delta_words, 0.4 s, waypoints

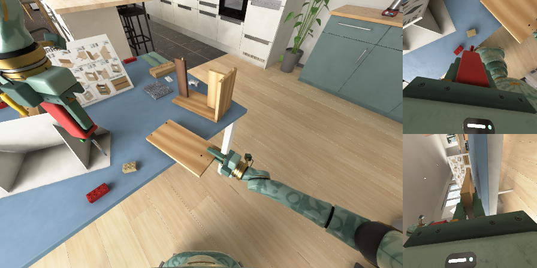R 35 516 337, -80 2 60, 2 100 -1, 15. L -283 242 241, -2 100 1, 97 2 -23, 42. Base. Head 0 50. Camera 549, 0 77 64, 100 0 0

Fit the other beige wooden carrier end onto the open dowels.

R right 20 up 90 near 30 ccw 11 tipleft 1 close 15 L up 1 near 1 cw 1 close 10 B500500499
